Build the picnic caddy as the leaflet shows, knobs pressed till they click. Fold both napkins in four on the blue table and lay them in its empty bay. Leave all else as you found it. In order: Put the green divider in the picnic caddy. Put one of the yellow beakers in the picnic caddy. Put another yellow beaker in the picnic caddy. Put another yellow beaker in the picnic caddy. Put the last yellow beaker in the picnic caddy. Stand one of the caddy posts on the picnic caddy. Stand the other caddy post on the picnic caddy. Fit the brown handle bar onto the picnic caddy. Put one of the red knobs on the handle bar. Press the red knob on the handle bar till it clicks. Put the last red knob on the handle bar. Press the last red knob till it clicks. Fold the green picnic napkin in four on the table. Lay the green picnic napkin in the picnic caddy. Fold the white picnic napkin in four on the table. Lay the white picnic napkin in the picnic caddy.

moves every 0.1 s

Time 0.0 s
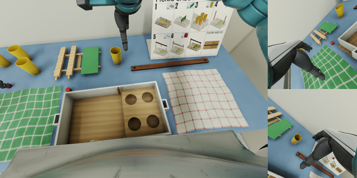C561 R491559338500600500492500600096t515488623i521606624m504606625e566520312 L389577282500600500508500400096t515512623i521394624m504394625e381574203

hold
L502500504500502500500
L505501510500505500500
L508501518500509500500
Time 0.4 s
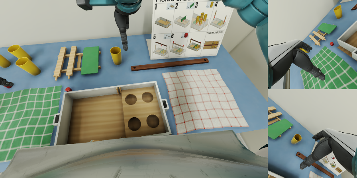C561 R491559338500600500492500600096t515488623i521606624m504606625e566520312 L390577285500600500503500400096t515512623i521394624m504394625e379573205

L511501524500513500500
L513501527500514500500
L513501528500514500500
L513502528501515500500
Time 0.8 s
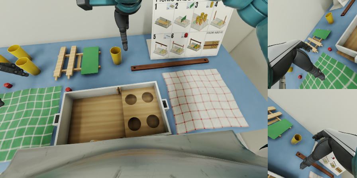C561 R491559338500600500492500600096t515488623i521606624m504606625e566520312 L396577297500600499482499402096t515512623i521394624m504394625e373565213

L513502527501515500500
L514501527501515499500
L514501528501515499500
L514502528500515500500
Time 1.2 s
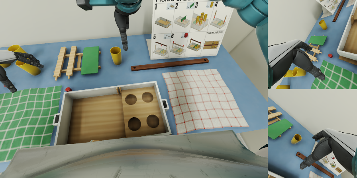C561 R491559338500600500492500600096t515488623i521606624m504606625e566520312 L402578309500600500460500408096t515512623i521394624m504394625e366553222

L514502528500514500500
L513501527501514499500
L512501527501514499500e504423532
L513503527501514500500
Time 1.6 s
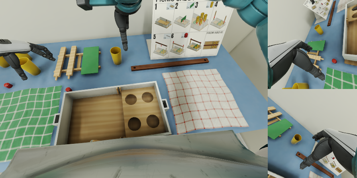C561 R491559338500600500492500600096t515488623i521606624m504606625e566520313 L407579321499600499441499419096t515512623i521394624m504394625e364522235

L515506527501515500500
L516507525501515499500
L516507523500514499500
L516508522500514500500
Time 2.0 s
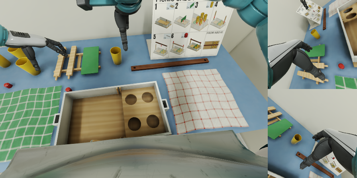C561 R491559338500600500492500600096t515488623i521606624m504606625e566520312 L414582331500600499425499434096t515512623i521394624m504394625e370512252

L517510522501515500500
L517511522501515500500
L517511521500515500500
L517510521500514500500
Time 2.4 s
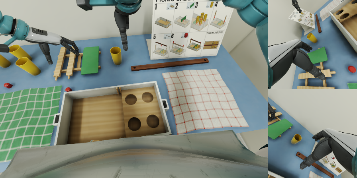C561 R491559338500600500492500600096t515488623i521606624m504606625e566520312 L422587341500600499412499452096t515512623i521394624m504394625e376515267

L517510521500514500500
L516510521501515500500
L516511521501515500500
L516510520500514500500
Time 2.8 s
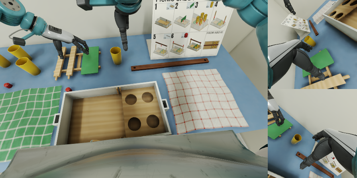C561 R491559338500600500492500600096t515488623i521606624m504606625e566520312 L429591350500600500404500473096t515512623i521394624m504394625e385520280

L516509519500513500500e529507529
L513507515500510500500e528500524
L509505510501507500500e522495516
L504503505501504500500
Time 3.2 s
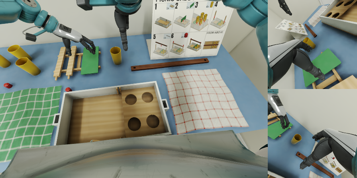C561 R491559338500600500492500600096t515488623i521606624m504606625e566520312 L434594355500600500401500486096t515512623i521394624m504394625e396521290

L501500502
L500500500
hold
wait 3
L497498499
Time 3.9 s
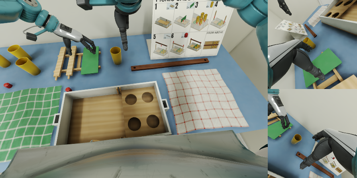C561 R491559338500600500492500600096t515488623i521606624m504606625e566520312 L434594356500600500401500487096t515512623i521394624m504394625e397521291

L490494496500499501500
L481488491500498503500
L473482486500497504500
L466478480499496504500
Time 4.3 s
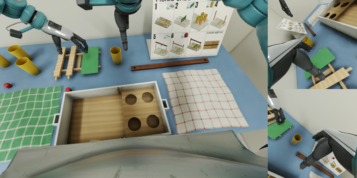C561 R491559338500600500492500600096t515488623i521606624m504606625e566520312 L424588351496600501401496483096t515512623i521394624m504394625e392517286

L462475474499496504500
L461475468499495504500
L464475462500495503500e468489453
L469478457500495502500
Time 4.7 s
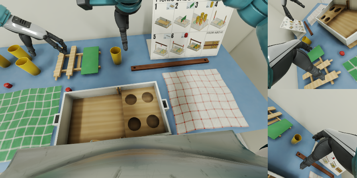C561 R491559338500600500492500600096t515488623i521606624m504606625e566520312 L408577336491600500403491476096t515512623i521394624m504394625e379510269

L476481455501495500500
L485486455502496499500
L495490457502498498500
L504494460504500497500
